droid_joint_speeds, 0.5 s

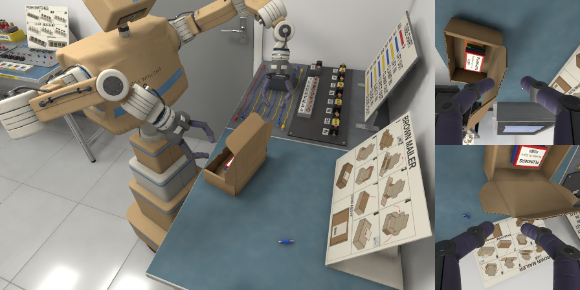R joints 119 41 -100 106 -56 7 65, 496 -149 1098, 44 45 -78, -23 89 38, 32, tips 0 -25 146, 0 24 146. L joints 119 27 -115 71 -55 37 -10, 538 176 1070, 19 -46 -87, 92 38 -1, 31, tips 0 24 146, 0 -23 147. Torso joints 492. Base. Camera 896 -559 1643, -48 54 -69, 79 60 -8

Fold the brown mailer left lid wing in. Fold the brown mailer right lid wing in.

[-0.03, -0.06, -0.12, -0.37, 0.07, 0.35, -0.94, 0.75, 0.000, 0.000, 0.000, 0.000, 0.000, 0.000, 0.00, 0.00, 0.00, 0.00, 0.00, 0.00, 0.00, 0.75, 0.000, 0.000, 0.000, 0.000, 0.000, 0.000, 0.000, 0.000, 0.000, 0.000]
